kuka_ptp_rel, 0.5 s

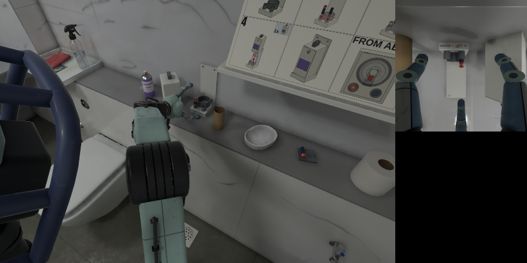R joints -28 14 92 -88 44 44, 674 152 92, 85 -28 -44, 48 76 45, 139, tips 0 -77 148, 67 39 148, -67 39 148. Torso joints 21. Base. Camera -9 -57 642, 69 16 -71, 23 -97 0

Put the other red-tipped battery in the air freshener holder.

PTP_REL {A1 1.15, A2 -1.43, A3 0.43, A4 3.53, A5 -0.55, A6 0.31}
GRIP(124.4)
SET_thumb({thumb_x 0.0, thumb_y 12.4, thumb_z 0.0})
SET_index({index_x -10.6, index_y -6.3, index_z 0.1})
SET_middle({middle_x 10.4, middle_y -6.3, middle_z 0.1})
